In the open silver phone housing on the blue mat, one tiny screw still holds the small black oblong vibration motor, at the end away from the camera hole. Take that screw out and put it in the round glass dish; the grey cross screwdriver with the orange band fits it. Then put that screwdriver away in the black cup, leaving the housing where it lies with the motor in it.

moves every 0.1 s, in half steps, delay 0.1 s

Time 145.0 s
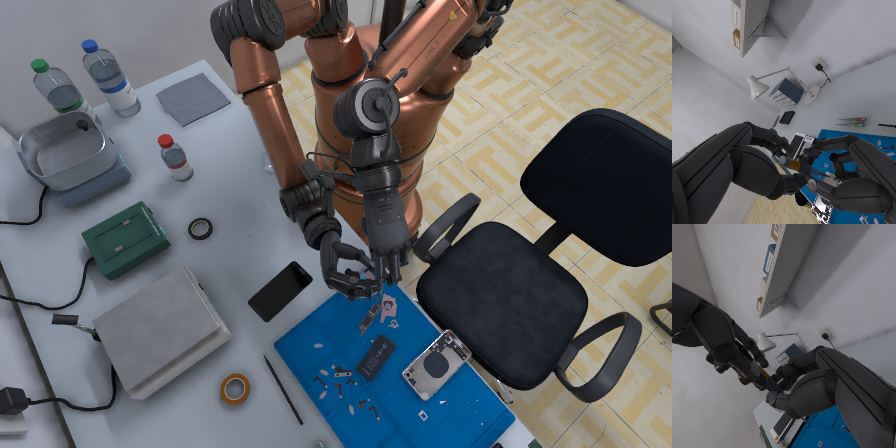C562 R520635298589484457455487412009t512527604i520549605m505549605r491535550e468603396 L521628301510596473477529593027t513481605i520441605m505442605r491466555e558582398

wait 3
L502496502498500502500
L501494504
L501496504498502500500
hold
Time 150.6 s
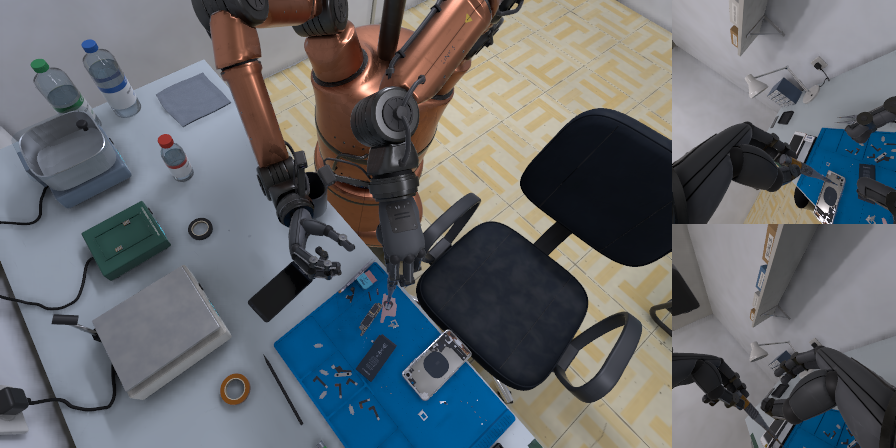C562 R504632308586484451449487415030t513518605i520560605m505560605r491534555e461595405 L529631298509596474480527594006t512469604i518450606m503452605r492474562e564581397

R427464561500516500500 L584538466512512503500
R426462563500516500500 L582538465512512501500
R426462563500516500500 L582540465512512501500
R427464561500516500500 L581540467512512501500
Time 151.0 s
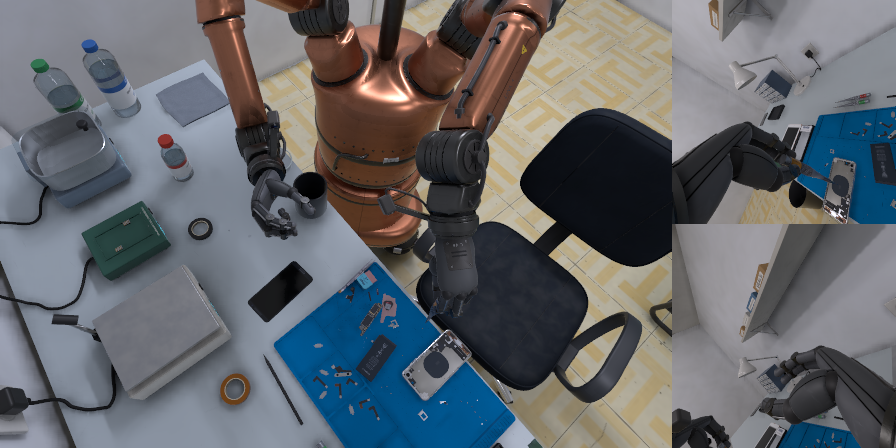C562 R488625321579484441439487422030t513518605i520560605m505560605r491534555e456584419 L547640291506598483489518598006t512469604i518450606m503452605r492474562e576584392

R427464561498518500500 L576540470510512502500
R426464563498518500500 L568542470508510502500
R426464563500516500500 L561544475508508500500
R427462561500516500500 L552544479508508500500
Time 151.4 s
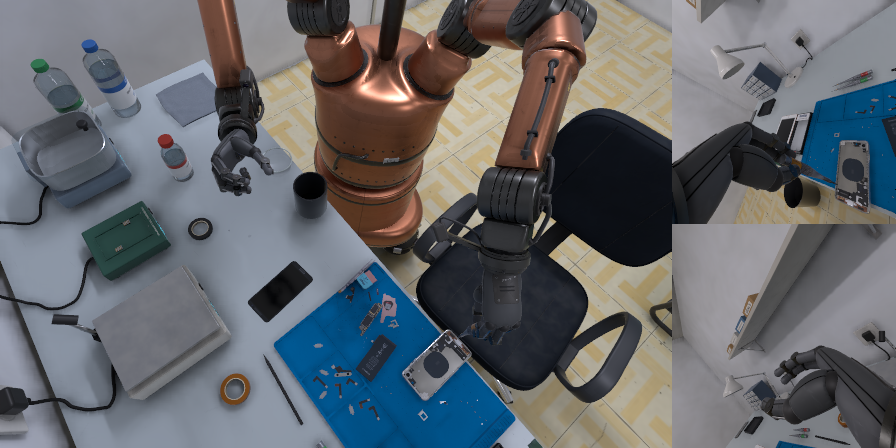C562 R472617334570484431429487431030t513518605i520560605m505560605r491534555e455575434 L563649284504599490497510599006t512469604i518450606m503452605r492474562e586592386

R427462561500518500500 L534546487
R429464562500518500500 L516546493502502500500
R426464563500518500500 L504530499
R426464563500516500500 L502510500
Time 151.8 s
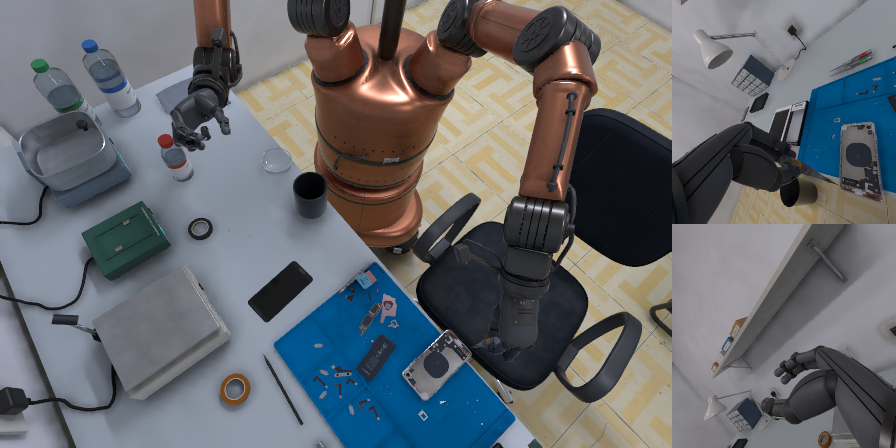C562 R456609348561484422421487441030t513518605i520560605m505560605r491534555e458568449 L571659281503600494501506600006t512469604i518450606m503452605r492474562e590599382

R426462563500516500500
R433466559500516500500
R459478536500512500500
R485492511
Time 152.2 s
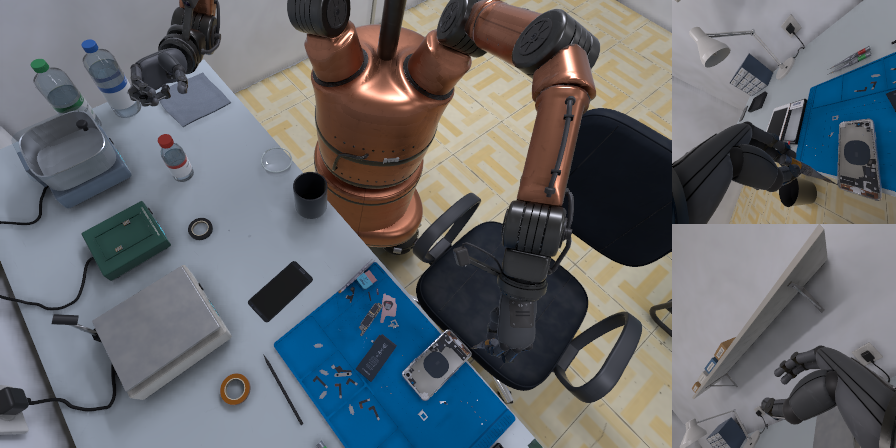C562 R440601361551485415414487451030t513518605i520560605m505560605r491534555e463564461 L571660281503600494501506600006t512469604i518450606m503452605r492474562e591600381

hold
hold
hold
hold
hold
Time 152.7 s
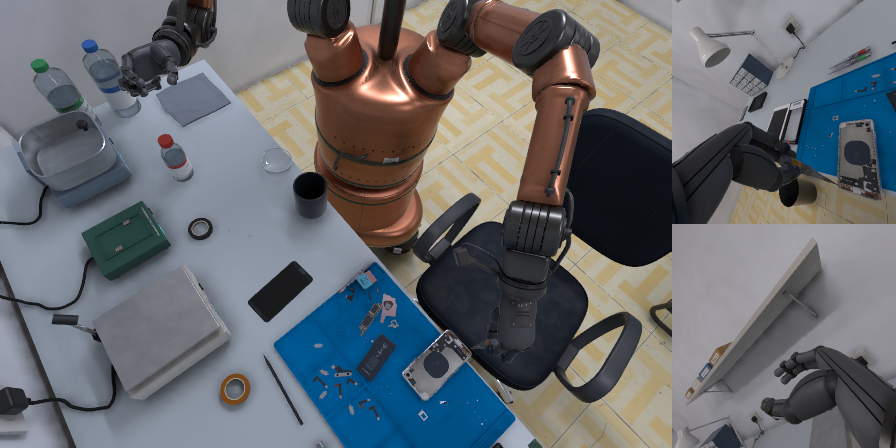C562 R438601362549484414413487453030t513518605i520560605m505560605r491534555e464564463 L571660281503600494501506600006t512469604i518450606m503452605r492474562e591599381

L500498500
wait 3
L505504507488514506500
L507510514481530510500
R502498502 L506514508486540509500
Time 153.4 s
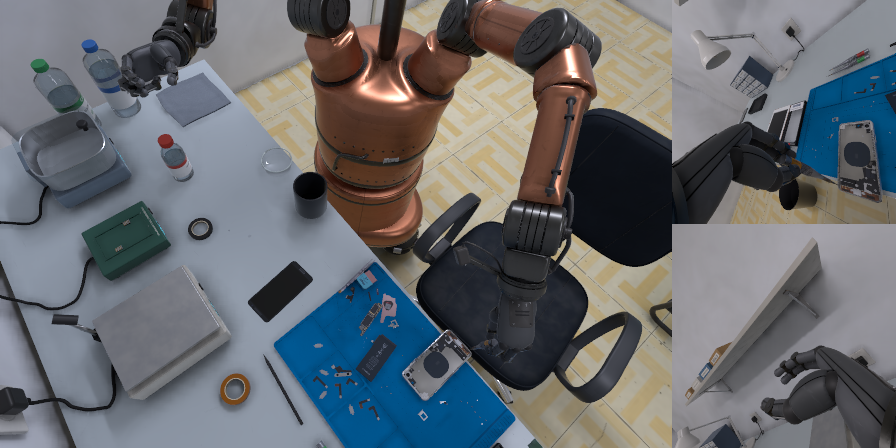C562 R437601362549484414413487453030t513518605i520560605m505560605r491534555e464564462 L571661282502600491505509599006t512469604i518450606m503452605r492474562e593598383

L499514496495544503500
L498514489500546500500
L500512490500544500500
L503506495500528502500
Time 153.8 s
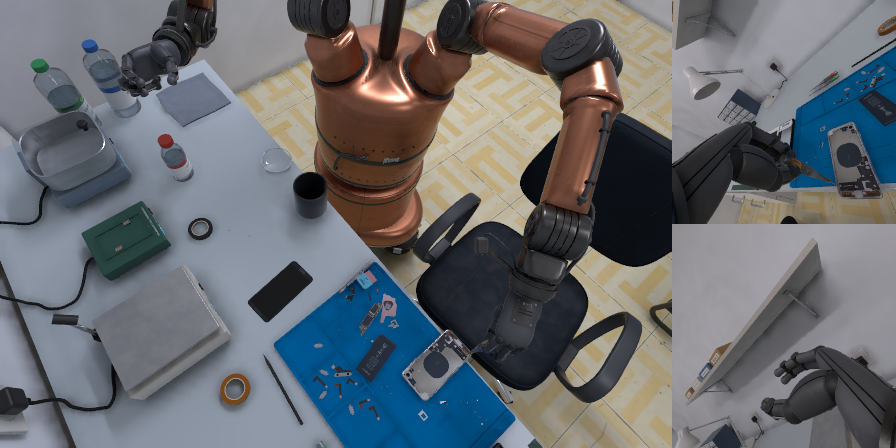C562 R438601362549485414413487453030t513518605i520560605m505560605r491534555e464564463 L571664281494599486535515592006t512469604i518450606m503452605r492474562e605606382

hold
hold
L500500500
hold
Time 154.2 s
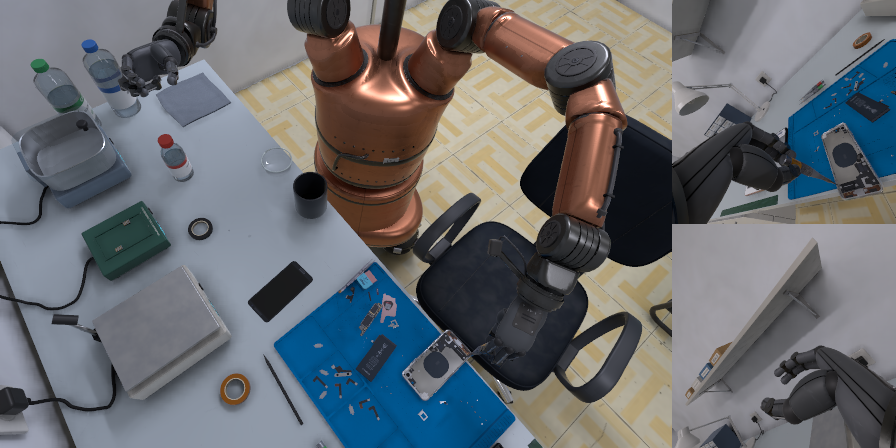C562 R438601362549484414413487453030t513518605i520560605m505560605r491534555e464564463 L571664281492599487546516587006t512469604i518450606m503452605r492474562e608612380

hold
hold
L500500500500520500500
L502502500500538500500
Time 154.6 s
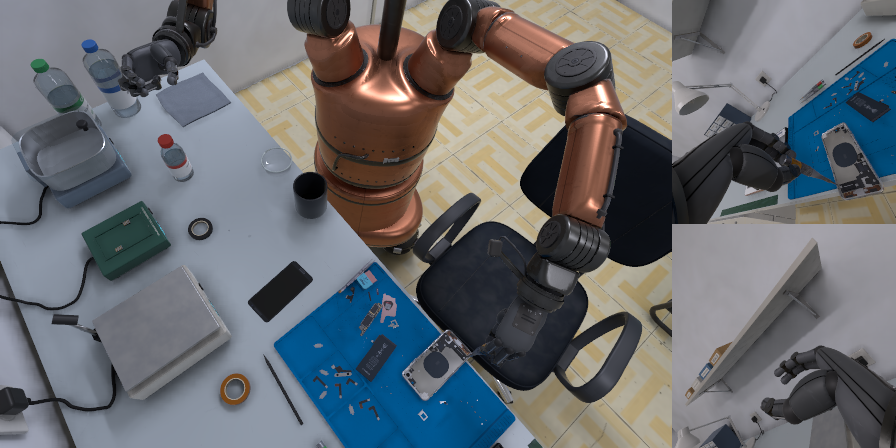C562 R438601362549484414413487453030t513518605i520560605m505560605r491534555e464564463 L571665281492599487547515587006t512469604i518450606m503452605r492474562e608612380

L506506501498546500500
L503504503496546499500
L504504511490546500500
L503504515486544499500
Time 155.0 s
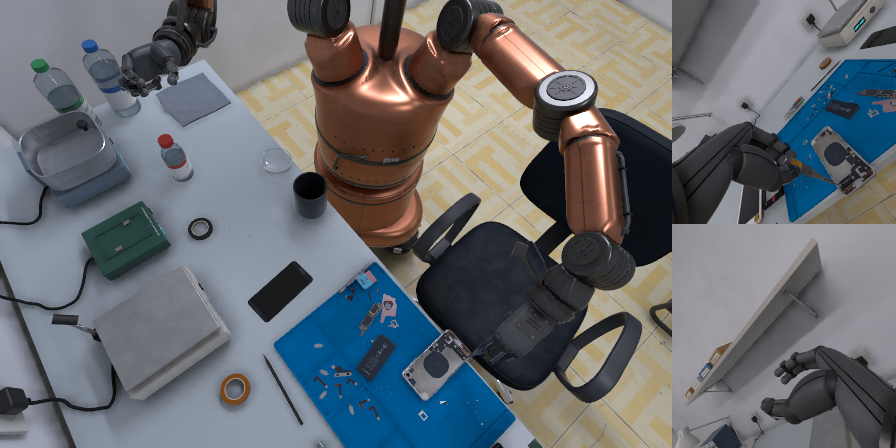C562 R438601362549485414413487453030t513518605i520560605m505560605r491534555e464564463 L572665281488599488574517566006t512469604i518450606m503452605r492474562e606624376

L504500511490528500500
hold
hold
hold
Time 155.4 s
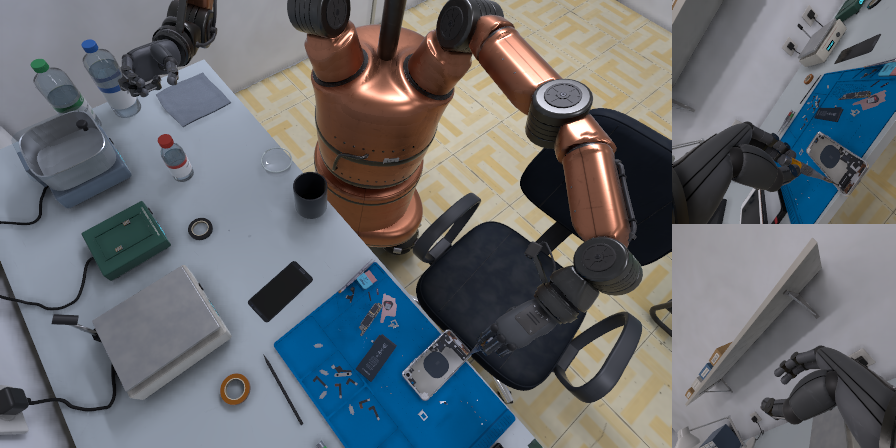C562 R438601362549484414413487453030t513518605i520560605m505560605r491534555e464564463 L572666283485598485584521551006t512469604i518450606m503452605r492474562e605627375

hold
L500504500
L498508500
hold
L500502500
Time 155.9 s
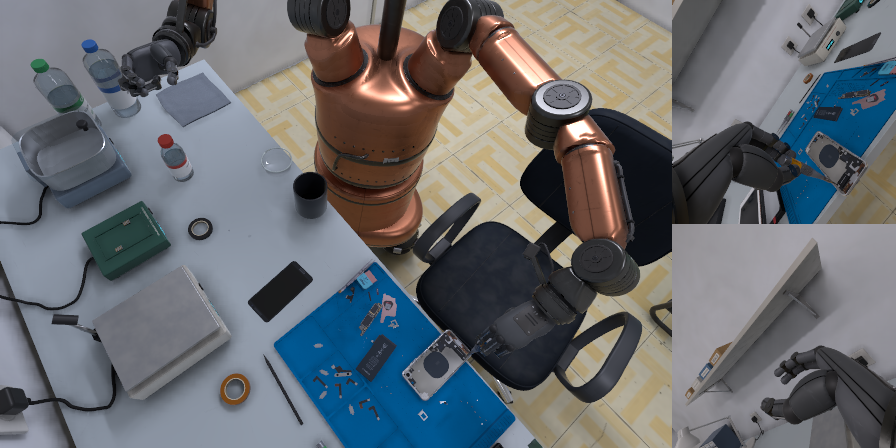C562 R438601362549484414413487453030t513518605i520560605m505560605r491534555e464564463 L572667283485598485583521551006t512469604i518450606m503452605r492474562e605628375

L500502500
L500506500
hold
Lt500499501i499502499m500499500
Li499504498m500498500
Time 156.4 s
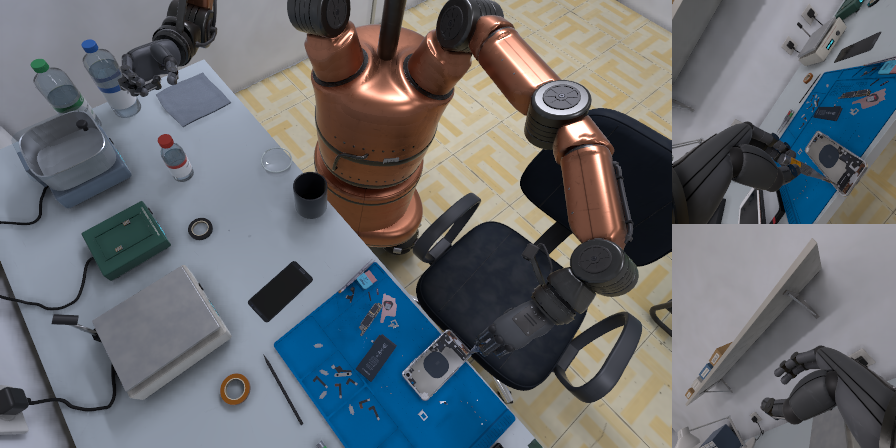C562 R438601362549484414413487453030t513518605i520560605m505560605r491534555e464564463 L572667283485598485583521551005t512468604i518449606m503452605r492474562e605628375

Lt500498502i499505498
Lt500496500i499507497
Lt501493499
Lt502490497i500507498m501501500
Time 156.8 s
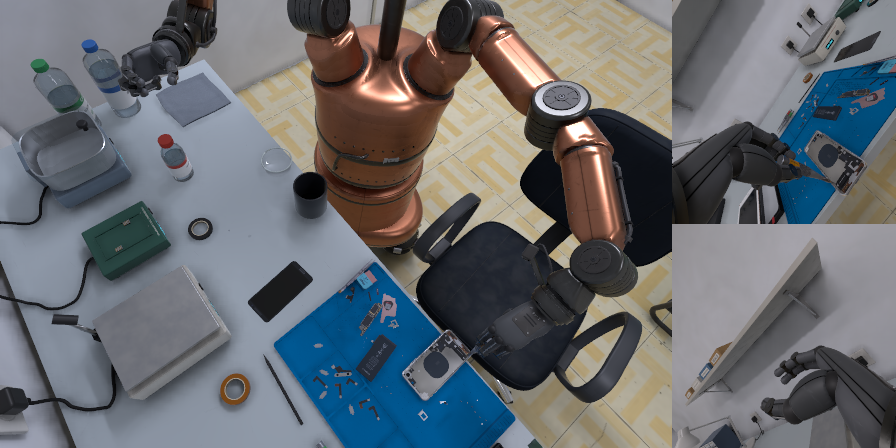C562 R438601362549484414413487453030t513518605i520560605m505560605r491534555e464564463 L572668283485598485583521551008t512471606i517451605m503450605r492474562e605628375

hold
hold
L500500500
L500502500
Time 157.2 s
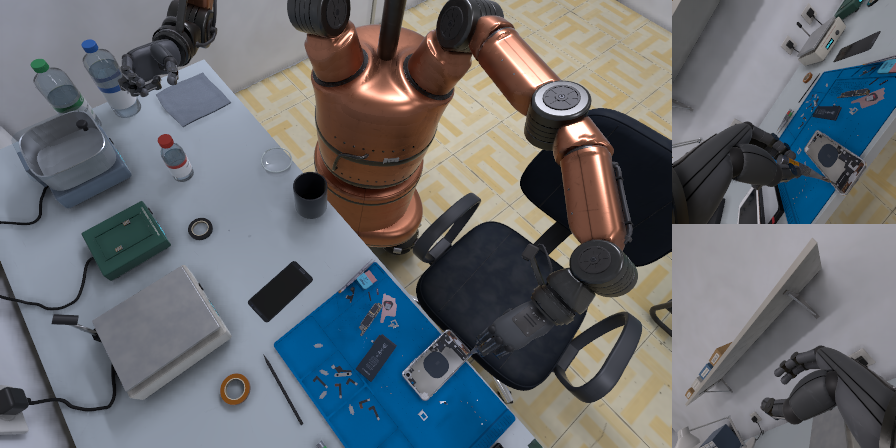C562 R438601362549484414413487453030t513518605i520560605m505560605r491534555e464564463 L572668283485598485583521551007t512470606i518451605m504449606r492474562e605628375

hold
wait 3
Lt501497498i500501500m499503499
Lt501497496m498505498
Lt501498496m498507497
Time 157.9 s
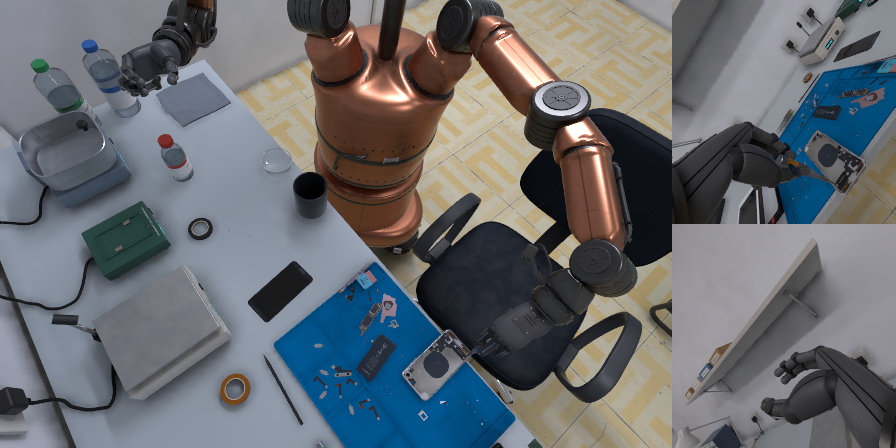C562 R438601362549484414413487453030t513518605i520560605m505560605r491534555e464564463 L572668283485598485583520551008t512470605i518450606m503450606r492474562e605628375

Lt501495495m500507497
Lt500493497i499503499m501505498
L500500500t500491499m503503499
hold
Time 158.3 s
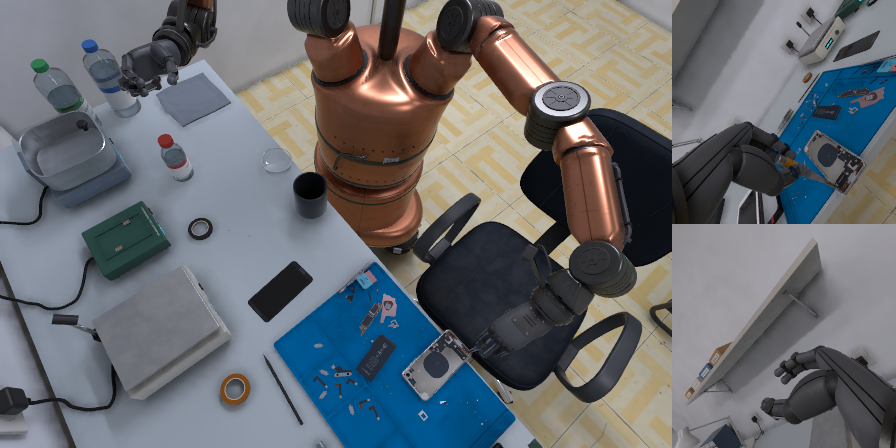C562 R438601362549484414413487453030t513518605i520560605m505560605r491534555e464564463 L572668283485598485583520551005t513470602i517451606m502453604r492474562e605629375

Li501500500m501498501
Li501501500m500498501
Li501503499m499499500
Li500506498m499501499
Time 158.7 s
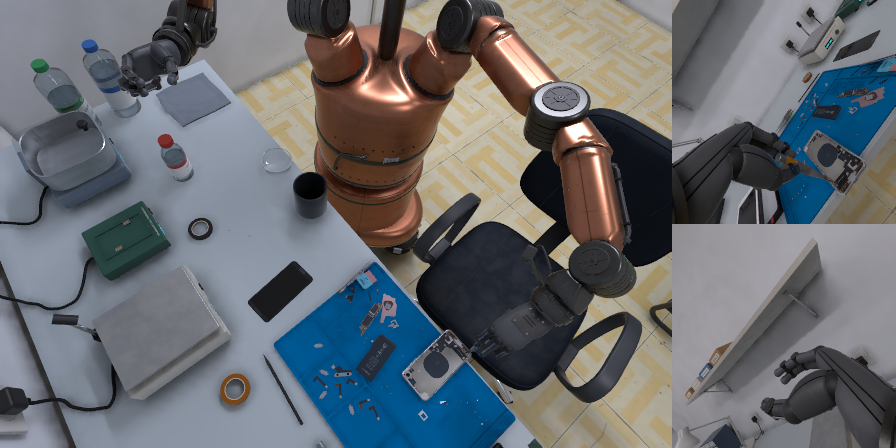C562 R438601362549484414413487453030t513518605i520560605m505560605r491534555e464564463 L572668282485598485583520551006t513467603i519449606m504448606r492474562e605629375

Li499508497m499504497
Li498509496m500507496
hold
hold
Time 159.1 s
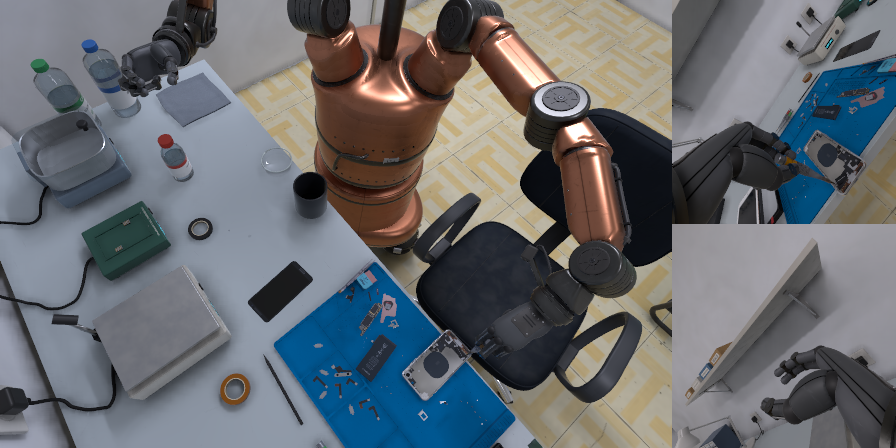C562 R438601362549484414413487453030t513518605i520560605m505560605r491534555e464564463 L572668282485598485583520551005t513468604i518451605m502450605r492474562e605629375

Li500499501m502501501
Lm503501502
Li500500501m503502502
L500500500m502505500
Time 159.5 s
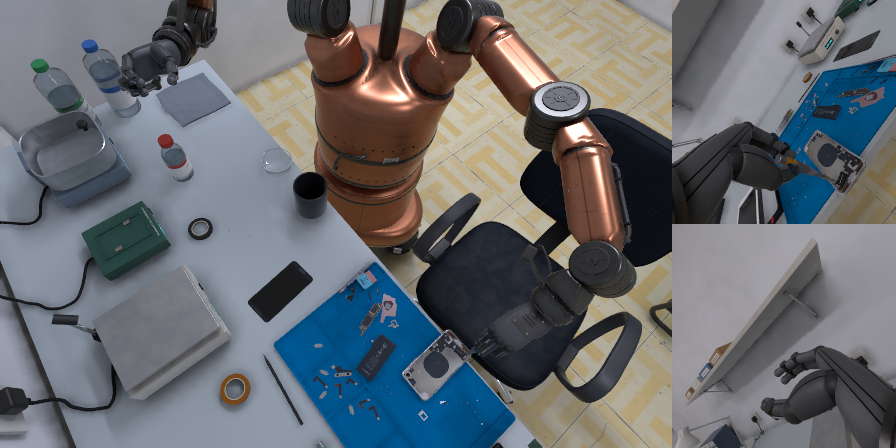C562 R438601362549484414413487453030t513518605i520560605m505560605r491534555e464564463 L572668282485598485583520551006t513467604i518449606m504448607r492474562e605629375

L500502500i499504500m500507498
Li499506498m499508496
hold
hold
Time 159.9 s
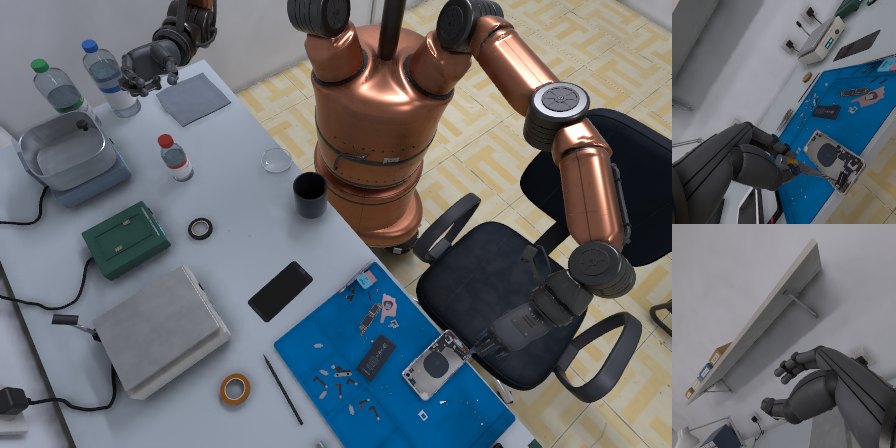C562 R438601362549484414413487453030t513518605i520560605m505560605r491534555e464564463 L572669282485598485583521551006t513468604i518451606m504450607r492474562e605629375

hold
hold
L500496500
L500494500
L498494500
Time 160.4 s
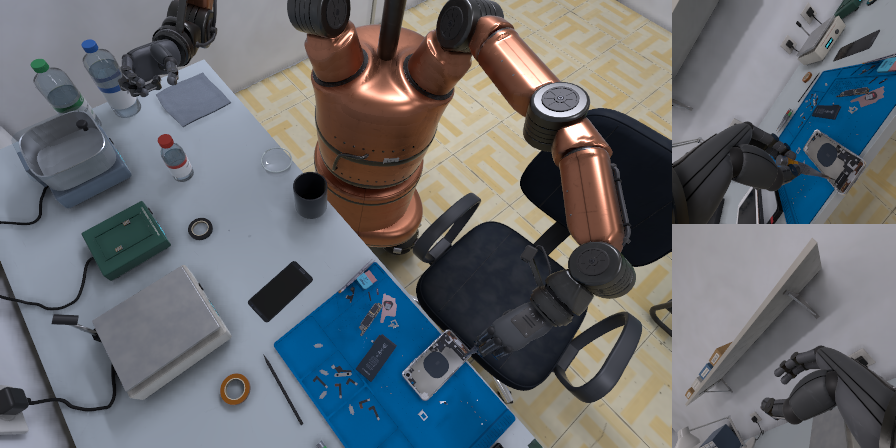C562 R438601362549484414413487453030t513518605i520560605m505560605r491534555e464564463 L572668282485598485583520551006t513469604i518451606m504451606r492474562e605629375

L498492500
L498490500
L500490500
L500490500
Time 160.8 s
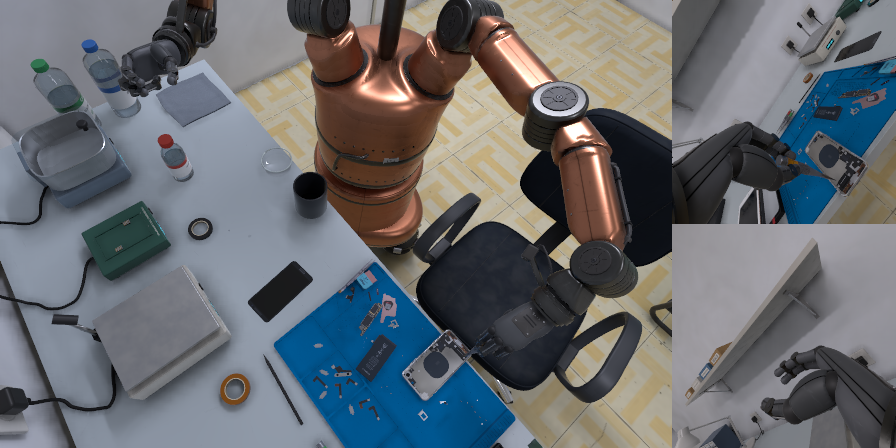C562 R438601362549484414413487453030t513518605i520560605m505560605r491534555e464564463 L571667282485598485583520551006t513469604i518451606m504451606r492474562e604628375

L500492502
hold
L502498500
hold
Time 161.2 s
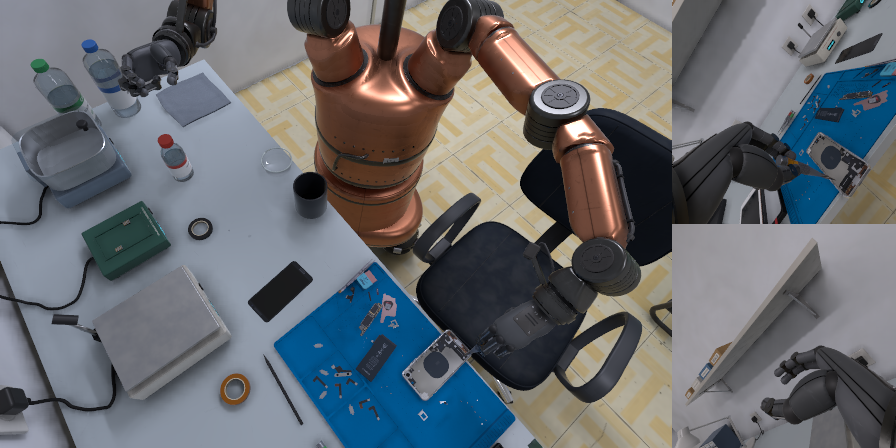C562 R438601362549484414413487453030t513518605i520560605m505560605r491534555e464564463 L571666282485598485583520551006t513469604i518451606m504451606r492474562e604628375

hold
hold
L500502502499500496500
L500504502498502491500
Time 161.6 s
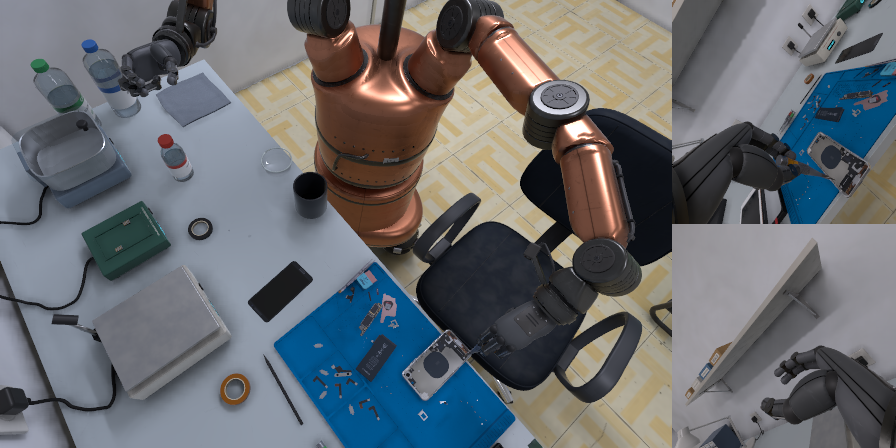C562 R438601362549484414413487453030t513518605i520560605m505560605r491534555e464564463 L571666282485598485583521551006t513469604i518451606m504451606r492474562e604628375

L500506502498504491500
L498508502498504491500
hold
L500500500
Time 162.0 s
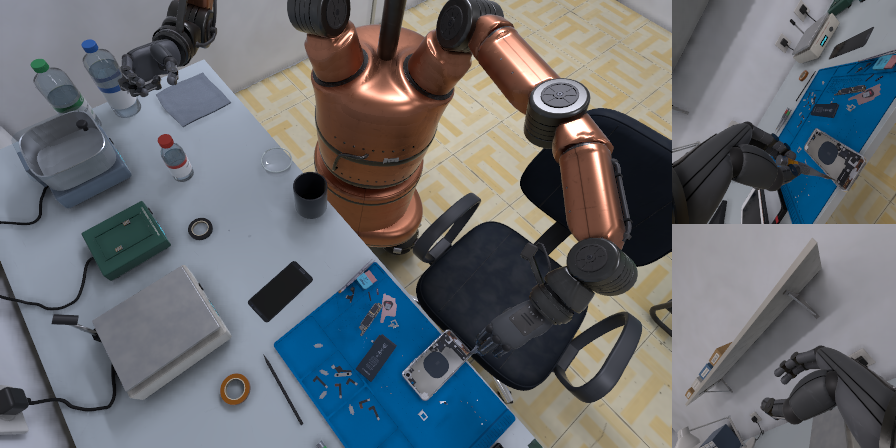C562 R438601362549484414413487453030t513518605i520560605m505560605r491534555e464564463 L571667282491598484586516549006t513469604i518451606m504451606r492474562e604627375

hold
hold
Lt499498500i500502499m499502498
Lt499496500i500503499m498503497
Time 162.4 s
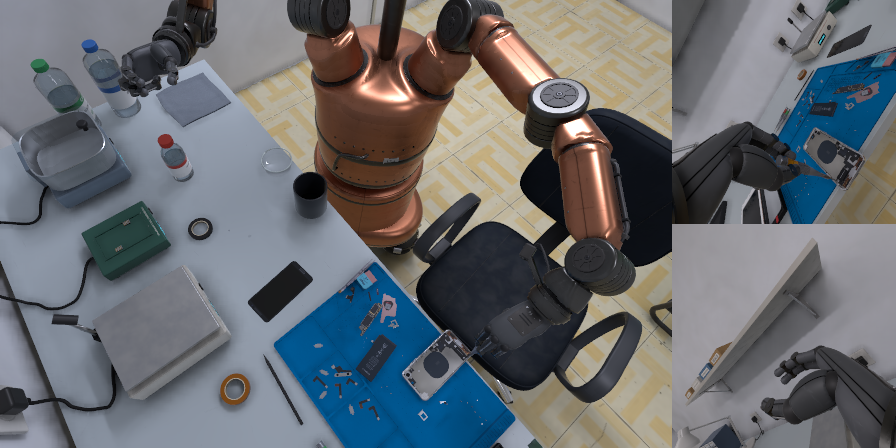C562 R438601362549484414413487453030t513518605i520560605m505560605r491534555e464564463 L571667282492598483586515549006t513469604i518451606m504451606r492474562e604627375

Lt498494500i500504499m498505496
Lt499490499i500505499m499506497
Lt499488498i500505499m501506498
Lt500486496m503507498
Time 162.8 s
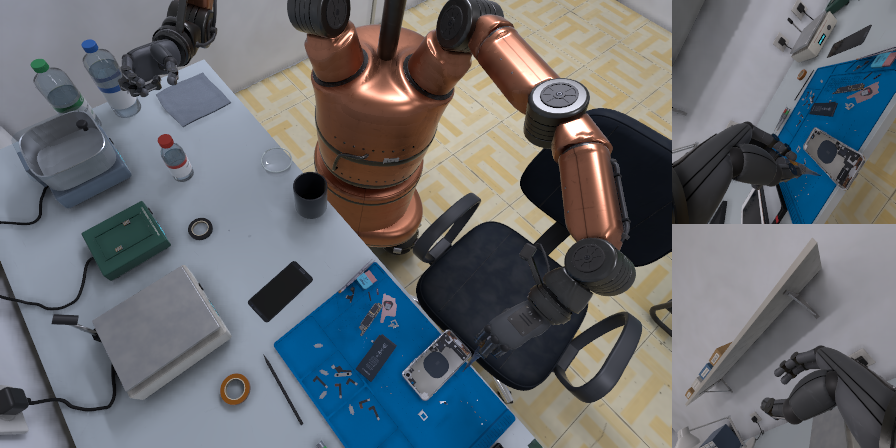C562 R438601362549484414413487453030t513518605i520560605m505560605r491534555e464564463 L571667282492598484586515549005t512469606i518453605m501452605r492474562e604627375

hold
hold
Lt498498497i499500499m500503499
Lt497503497i498500499m500505498
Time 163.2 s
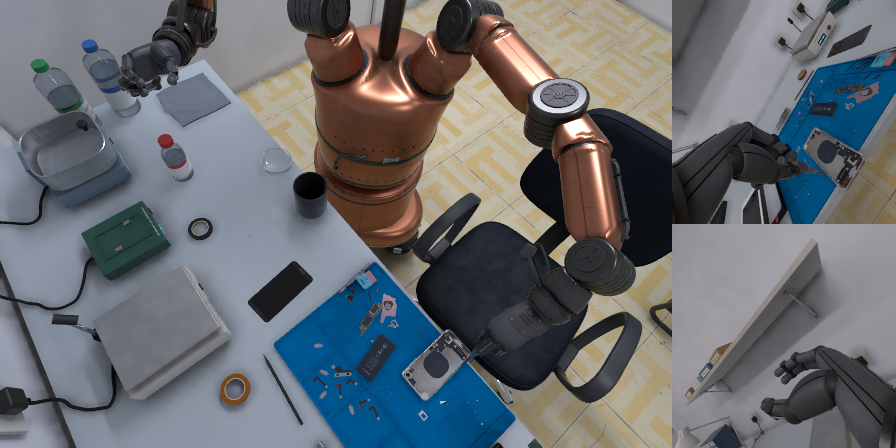C562 R438601362549484414413487453030t513518605i520560605m505560605r491534555e464564463 L571667282492598484586515549005t512468606i519452606m504450606r492474562e604627375

Lt496505497i497499499m500507497
Lt498499496i498500499m501509496
Lt500492497i499501499m501508496
L500494500i501501500m500505497
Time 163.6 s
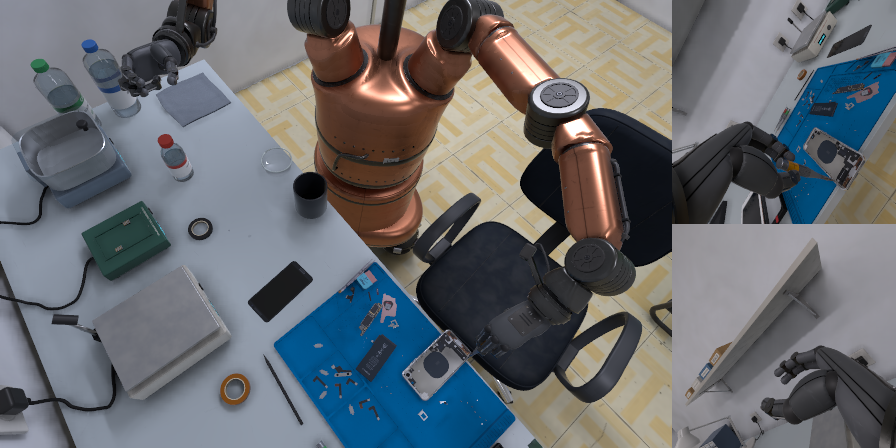C562 R438601362549484414413487453030t513518605i520560605m505560605r491534555e464564463 L571667282492598484586515549008t509474603i516452604m504454604r492474562e604627375

L500490500
Li502501501m499498501
Li503503501m500497502
Li502505500m501496502
